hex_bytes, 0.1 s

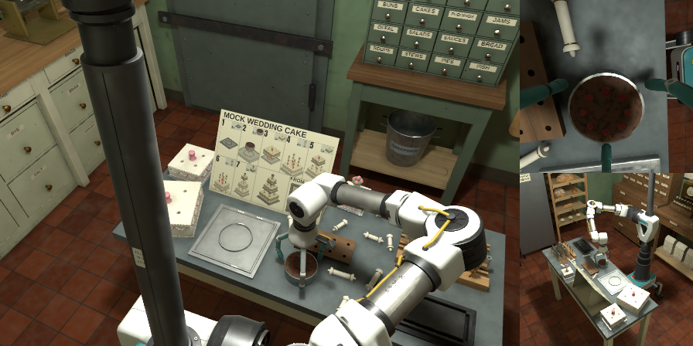R 94 1060 678, 0 100 0, -89 0 -46, 119, tips 0 -66 199, 57 33 199, -57 33 199. Base. Camera 1098, -2 70 71, 100 3 0

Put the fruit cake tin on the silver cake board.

8008008008008008005CB8008278007E07EC8018207EC801800800800
